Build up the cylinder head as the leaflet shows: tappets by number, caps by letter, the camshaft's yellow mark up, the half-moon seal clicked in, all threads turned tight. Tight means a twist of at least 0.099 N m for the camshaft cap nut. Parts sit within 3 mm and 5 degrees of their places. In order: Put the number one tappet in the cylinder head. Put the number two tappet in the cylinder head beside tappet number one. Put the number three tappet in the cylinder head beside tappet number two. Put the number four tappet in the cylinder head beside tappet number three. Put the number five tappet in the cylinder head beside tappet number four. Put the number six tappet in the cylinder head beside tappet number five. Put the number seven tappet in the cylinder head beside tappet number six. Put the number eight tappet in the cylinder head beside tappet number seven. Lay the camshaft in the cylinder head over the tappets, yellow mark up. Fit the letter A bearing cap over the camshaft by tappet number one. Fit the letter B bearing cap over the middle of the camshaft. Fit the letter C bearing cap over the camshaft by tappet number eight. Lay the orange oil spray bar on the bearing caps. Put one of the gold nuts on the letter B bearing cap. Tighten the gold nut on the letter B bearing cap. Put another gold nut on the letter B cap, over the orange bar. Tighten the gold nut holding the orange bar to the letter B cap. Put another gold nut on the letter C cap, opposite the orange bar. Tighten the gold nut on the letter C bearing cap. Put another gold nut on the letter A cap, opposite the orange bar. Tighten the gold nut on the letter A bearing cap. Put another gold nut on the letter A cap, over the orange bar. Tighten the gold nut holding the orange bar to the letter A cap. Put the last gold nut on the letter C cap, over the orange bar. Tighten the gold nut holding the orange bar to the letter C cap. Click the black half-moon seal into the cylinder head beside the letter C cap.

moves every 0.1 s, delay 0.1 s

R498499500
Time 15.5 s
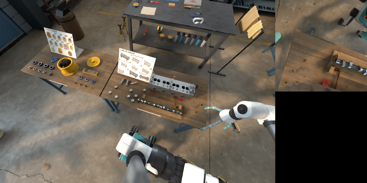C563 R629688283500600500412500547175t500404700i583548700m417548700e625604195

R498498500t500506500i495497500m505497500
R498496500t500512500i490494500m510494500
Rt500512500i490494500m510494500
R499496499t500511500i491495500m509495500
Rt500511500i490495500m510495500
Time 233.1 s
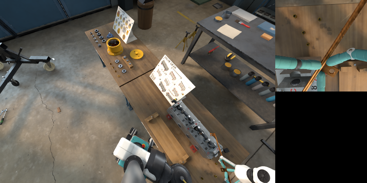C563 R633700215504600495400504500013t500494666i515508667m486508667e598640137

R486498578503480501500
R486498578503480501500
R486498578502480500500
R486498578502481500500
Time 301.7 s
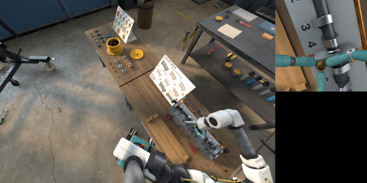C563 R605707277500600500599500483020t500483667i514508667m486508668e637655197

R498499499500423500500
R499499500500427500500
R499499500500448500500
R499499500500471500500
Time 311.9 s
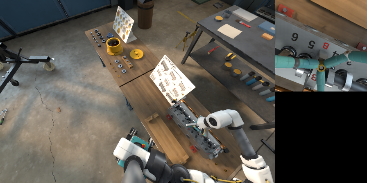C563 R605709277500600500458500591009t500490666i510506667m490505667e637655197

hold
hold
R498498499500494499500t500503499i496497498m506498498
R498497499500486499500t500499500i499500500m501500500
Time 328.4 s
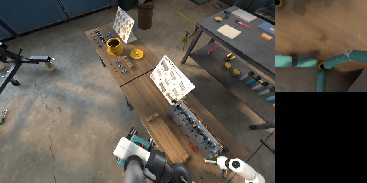C563 R646755221496600508448491585013t500486667i510505662m488507667e608648144

Rt500504500i499500505m504497500
Rt500500501m500500501
Rt500499500m499501500
Ri499500505
hold
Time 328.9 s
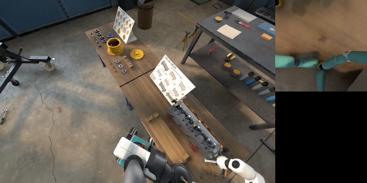C563 R646755221496600508448491585010t500488668i508504662m489506668e609648144

Ri499500505
hold
Ri500500505
Ri500500505
hold
Ri500500506
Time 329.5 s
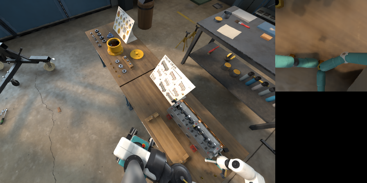C563 R646755221496600508448491585007t500488668i503502662m489507668e609648144

hold
Ri500500506
Ri500500505
Rt500502499i503501504m503498498
Rt500505497i500499502m506496496
Rt500508495i497498500m510494494
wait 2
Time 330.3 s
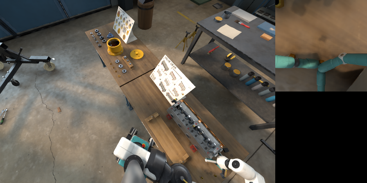C563 R647755221496600508448491585002t500490666i501501661m491506666e609648144

Rt500506497m508495496
hold
Ri498498502
hold
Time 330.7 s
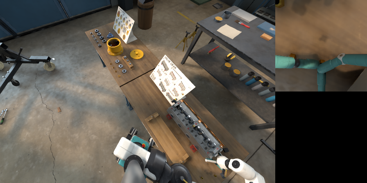C563 R647755221496600508449491585001t500490666i499500660m491506666e609649144

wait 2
R498499499
R499486499
R500469499500501500500e491500491
R500446500e487498488
R499429500t500507497i497498501m507495496e487497489
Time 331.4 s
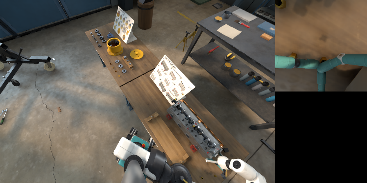C563 R646752221496600507449491585000t500491666i500500662m492505667e607648143

R499420501t500503502i503501506m503497501e488495489
R499439500
R499464500t500505501m504496500
Rt500507499i502501503m506495498
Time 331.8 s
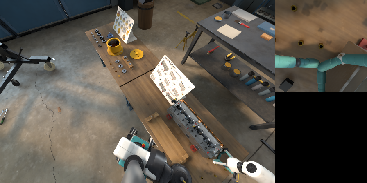C563 R647730221497600508449491586000t500491669i500500665m492506669e603647140

Rt500505496i499499500m505496496
Rt500505496m506495496
Rt500505496m506495495
R504498492t500503497i501500501m503496496
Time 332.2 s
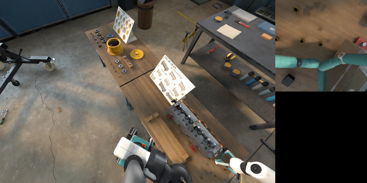C563 R647727221496600508449491586000t500492669i500501665m493506670e603647140

R511498481t500497498i508504502m497500497
R516498474500488499500t500491498i515508502m492503497
R516498473500472497500t500490500i515509503m491504499e493502495
R514499479500455496500i509505501e496502497
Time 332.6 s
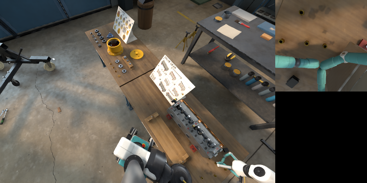C563 R649727217496600508447491585009t500488667i507504667m490506667e601646139

R512499484500443495500t500497500e498504498
R510499488499437495500e501503500
R510498489499434495500e502503501
R509499490498433495500e502503501
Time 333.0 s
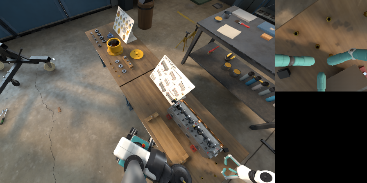C563 R654727210497600506410495544025t500481667i516509668m484510668e600647137

R509500490498433496500e502503501
R509504492498433496500e503502502
R508509494498435497500e504502503
R502520503498450498500
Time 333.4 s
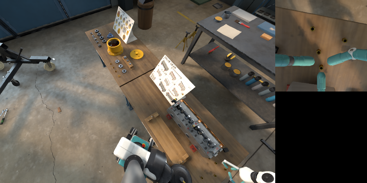C563 R658727207499600502404499471025t500481667i516509668m484510668e600648138

R494532512499470499500
R489540517
R489543516e513506511
R492534510
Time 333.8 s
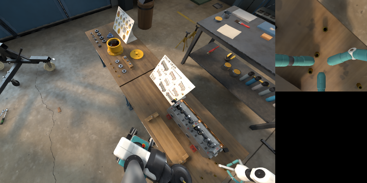C563 R657736209500600500426500432026t500481667i516509668m484510668e603648140

R495520505
hold
hold
hold
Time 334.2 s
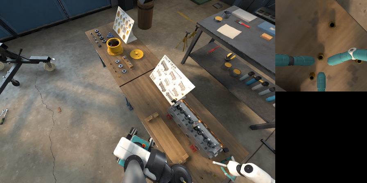C563 R656745211500600500427500432026t500481667i516509668m484510668e605649142

R498511501500501500500
R498523501500502500500
R498531501500503500500
R499530501500503499500
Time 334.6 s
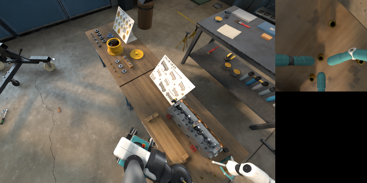C563 R655748212500600500426500433026t500481667i516509668m484510668e606649142

R499520501
hold
R499503500
hold
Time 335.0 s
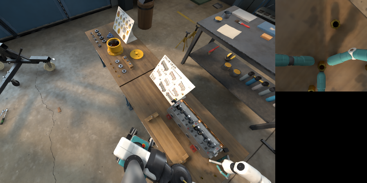C563 R655756212500600500424500435026t500481667i516509668m484510668e608649144

hold
hold
R498498500
Rt500503500i497498500m502498500e501504501
Rt500505500i495497500m504497500
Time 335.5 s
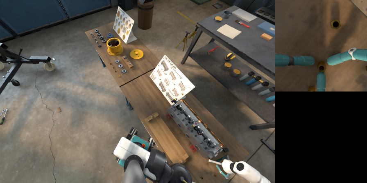C563 R655757212500600500424500435026t500481667i516509668m484510668e608649144

Rt500505500m504497500
Rt500505500i495497500m504498500
Rt500505500i495497500m504498500
Rt500505500i495497500m504498500
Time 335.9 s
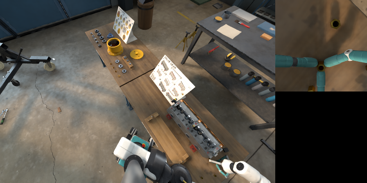C563 R655757212500600500424500435013t500487667i510506668m488507668e608650144

Rt500501500i499500499m501500500
Rt500503498i496498497m504498497
Rt500506496i492496495m507496495
Rt500508495i490494494m510494494
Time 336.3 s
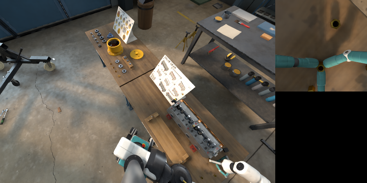C563 R655757212500600500424500435010t500489667i509505668m490506667e608650144

R499496500
R499485500t500506496
R498469501500499500500m509495495
R496448505500491500500e493497494
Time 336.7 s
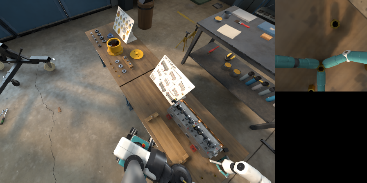C563 R655755212500600500424500435008t500490666i508505667m490506667e607650144

R493432510500481500500e493498494
R492422515500464500500e497498498
R490419517500450500500e501498501
R489422519499440501500e507497506
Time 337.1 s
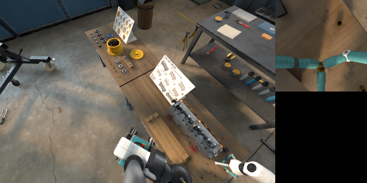C563 R654734215501600500442501418008t500490666i508505667m490506667e605649141

R488428521499436501500e512501510
R486436524499434501500
R484444529500433500500
R480452535500433500500
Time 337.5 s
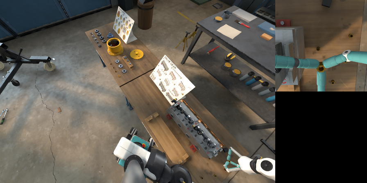C563 R650711222500600500510500401008t500490666i508505667m490506667e607649144

R477461540500433500500e527502530
R475470545499434500500e530504535
R474478548499434501500e531506538
R472486550500434500500
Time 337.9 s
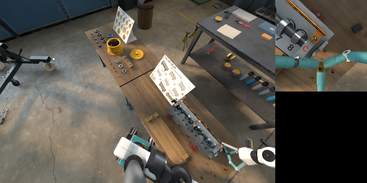C563 R644699235500600500575500434008t500490666i508505667m490506667e616649152

R471492552500434501500
R470498554500434500500
R469502556500434501500
R467505559501434500500
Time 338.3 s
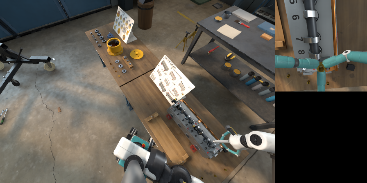C563 R635696252500600500600500503008t500490666i508505667m490506667e626650167

R465507562501434501500
R463508566501437500500
R463510567501442500500e518505568
R469516556501458500500e512505554
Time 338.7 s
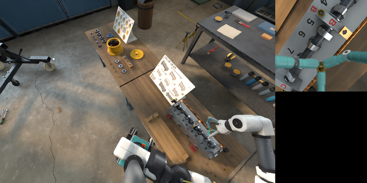C563 R625699273500600500573500569008t500490666i508505667m490506667e634651186

R477521538501474500500e506505534
R487518519501488500500t500505498i490495494e502505514
R494511507e500502502
hold
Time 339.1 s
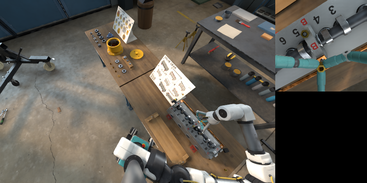C563 R618705285500600500548500588008t500490666i508505667m490506667e638652201

hold
R498499500500500500500
hold
hold
R498500499
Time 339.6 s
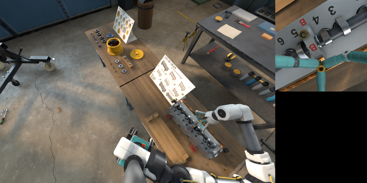C563 R618706285500600500547500588008t500490666i508505667m490506667e638653202

R498502499
R498504499499500499500
R499504500
R499504500
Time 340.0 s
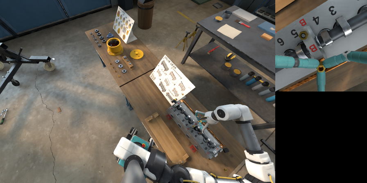C563 R618707285500600500547500588008t500490666i508505667m490506667e638653202

R499503500500504500500
R498502500500523500500
R498501499500545500500
R499500499500563499500
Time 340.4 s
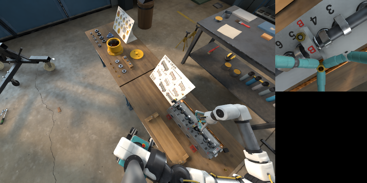C563 R618708285500600499558501582008t500490667i508505667m490506667e638653202

R499499499500571499500
R498499499500574499500
R498499499500574499500
R498499499501574499500e499497496
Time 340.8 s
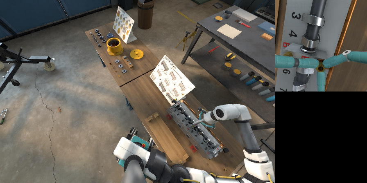C563 R618708285500600499598500518008t500489667i508505667m490506667e638654202

R498499499501574499500
R498499499501574500500
R497499499500574500500
R497499499500574500500
